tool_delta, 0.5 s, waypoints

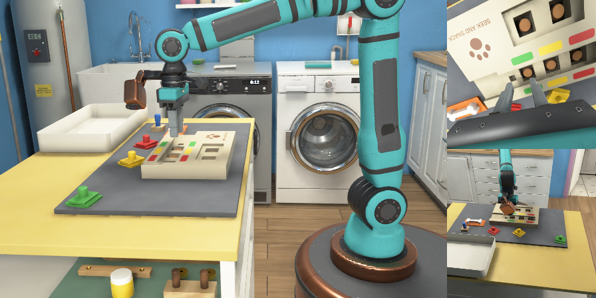R -135 306 1137, 0 100 0, -22 0 -98, 34. Camera 385, -1 30 95, 100 3 0

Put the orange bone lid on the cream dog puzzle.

R467409494500500573500
